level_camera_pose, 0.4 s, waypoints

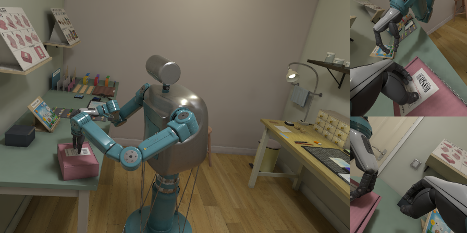R -443 624 1346, -50 82 -29, -78 -57 -26, 15, tips 15 32 124, 22 62 126, 4 62 125. L -382 686 1210, -1 100 -1, 48 0 -88, 33, tips 15 -23 124, 21 -71 125, 4 -70 125. Base. Camera 1570, 5 34 94, 99 -16 0
R389656587450582471422443474015t500500500i500500500m500500500 L404672553499600499548500412033t500500500i500500500m500500500 B500500500

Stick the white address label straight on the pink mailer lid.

R389656586 L407660550500600500548500412033t500499500i500501500m500499501
